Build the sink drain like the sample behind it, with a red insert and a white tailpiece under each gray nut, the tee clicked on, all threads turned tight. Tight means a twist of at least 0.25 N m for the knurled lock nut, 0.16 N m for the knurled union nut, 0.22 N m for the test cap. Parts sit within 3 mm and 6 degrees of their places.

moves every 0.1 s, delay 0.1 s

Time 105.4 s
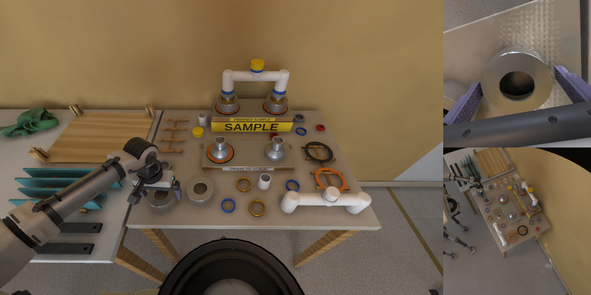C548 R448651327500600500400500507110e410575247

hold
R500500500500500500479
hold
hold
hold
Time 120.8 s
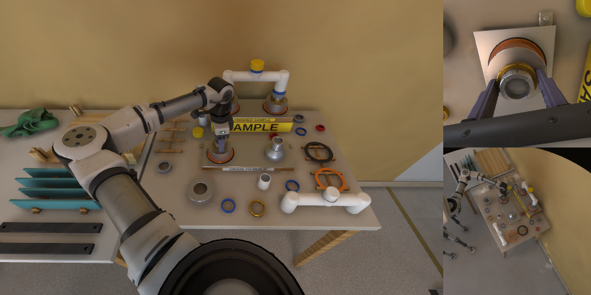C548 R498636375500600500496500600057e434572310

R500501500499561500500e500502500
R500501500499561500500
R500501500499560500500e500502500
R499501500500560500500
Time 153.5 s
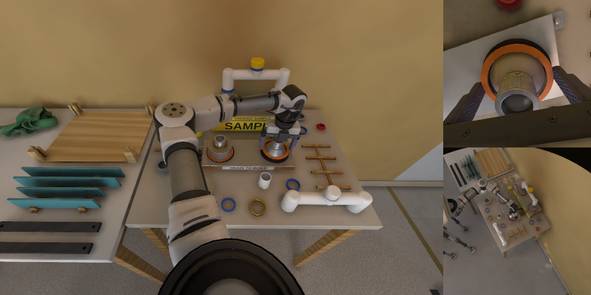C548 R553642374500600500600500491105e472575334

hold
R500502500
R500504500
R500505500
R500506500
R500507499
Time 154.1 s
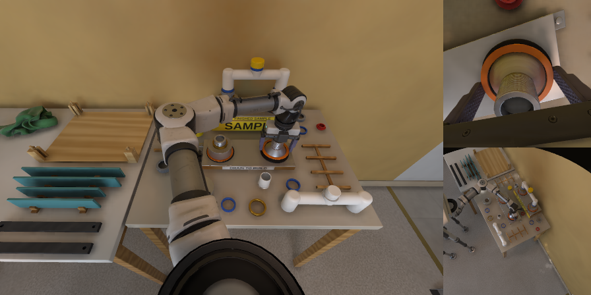C548 R553643374500600500600500491105e472576334

R500507499
R500505500
R500503501500500500510
hold
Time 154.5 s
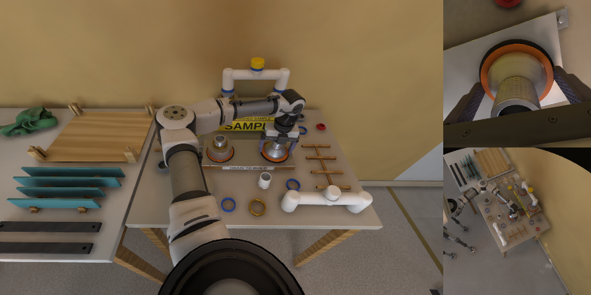C548 R553646374500600500600500491105e472577334

R500501500
hold
hold
hold
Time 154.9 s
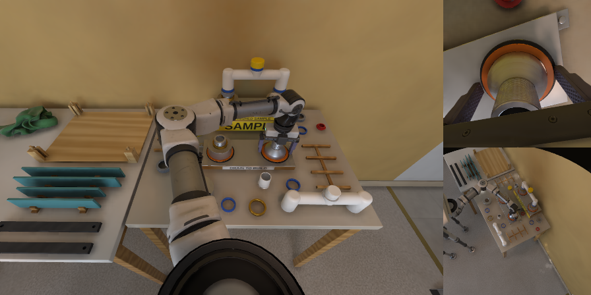C548 R553646374500600500600500491110e472578334

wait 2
R500487500e501491500
R499472500e498482499
R496458498e496475498
R490455494
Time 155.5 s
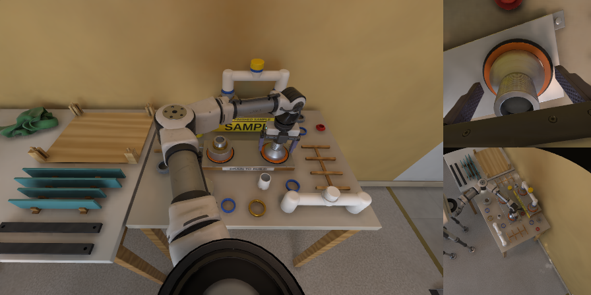C548 R553643374500600500600500491110e471576334

R477460487
R463472479
R454485473e452490475
R451494471e451493471
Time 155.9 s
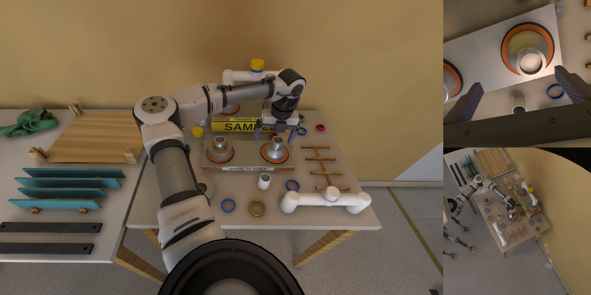C548 R544627369500600500600500491110e462568330

R450501470e451496467
R449504470
R449504471
R450504470e457502457
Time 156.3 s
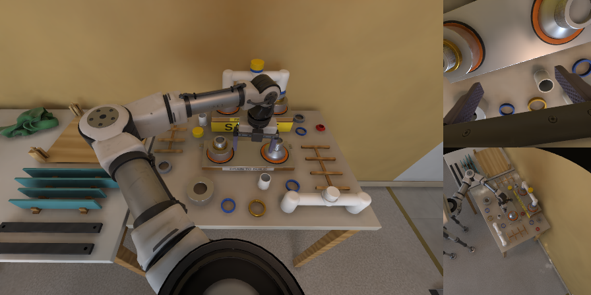C548 R524626357500600500600500491110e442566317

R450504470500500500500e460501453
R450504470e462502449
R450505471e466505447
R451508471e470506445
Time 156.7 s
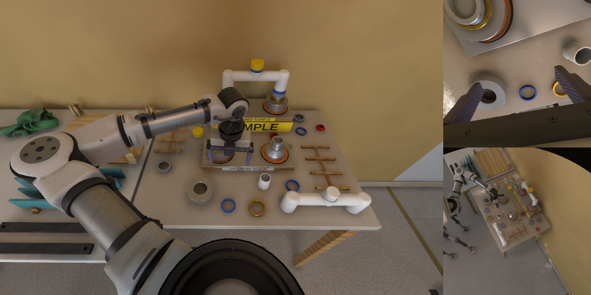C548 R503628345500600501600500491110e425568298

R454514472e475506445
R459519475
R472523484
R487523493
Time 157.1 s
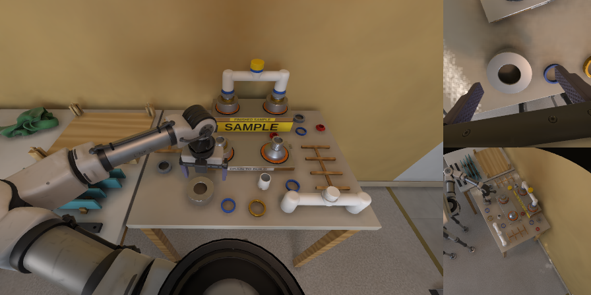C548 R484633334500600500600500491110e414570275

R496515498
R499506499
hold
hold
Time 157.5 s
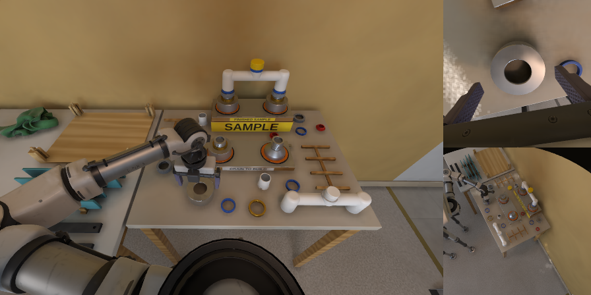C548 R480639332500600500600500491110e413574271

R501512501
R501523501
R501528501
R501524501
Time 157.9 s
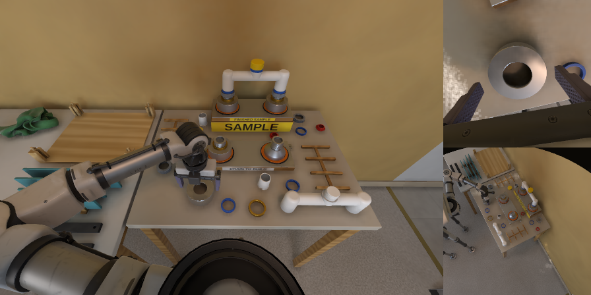C548 R481644332500600500600500491110e413577272

R500515500
R500507500
hold
hold
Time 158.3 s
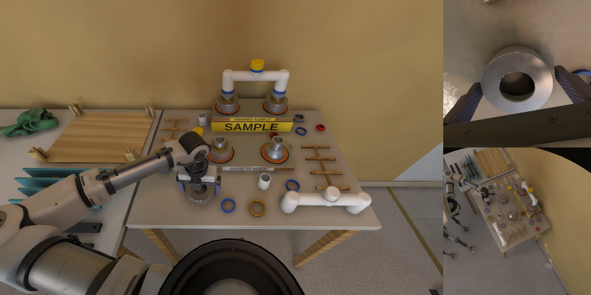C548 R481651332500600500600500491110e413580272

R500499500500500500479
hold
R500500500
hold
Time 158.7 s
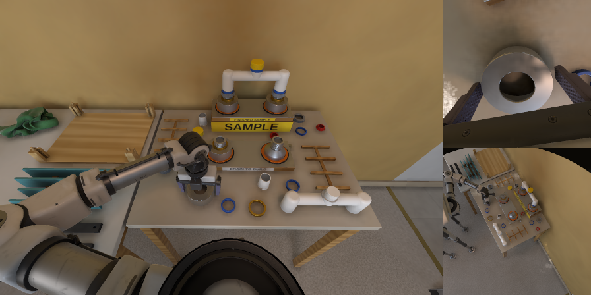C548 R481651332500600500600500491106e413580272

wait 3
R500500500500500500495
hold
hold
R501489500
R504478502e501486505
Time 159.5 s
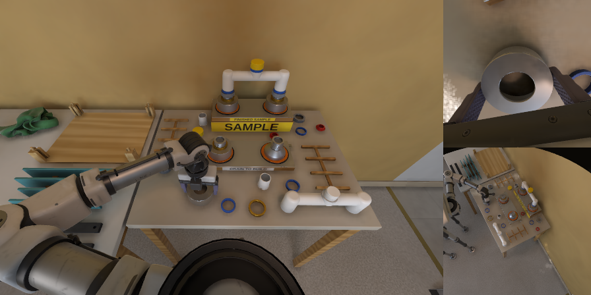C548 R481651332500600500600500491093e413580272

R515472509
R528472517
R538475523
R542478525e522489549
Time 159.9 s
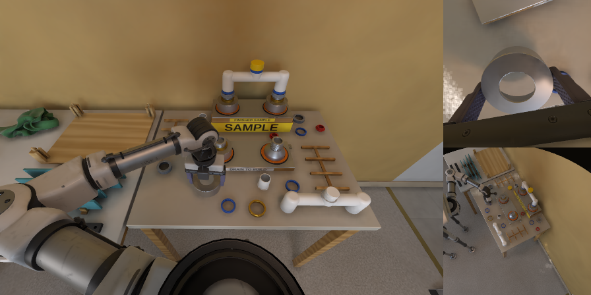C548 R491639338500600500600500491093e417575285

R544481526e526489549
R544483526e529491547
R544484526e534493546
R544484526e535492542
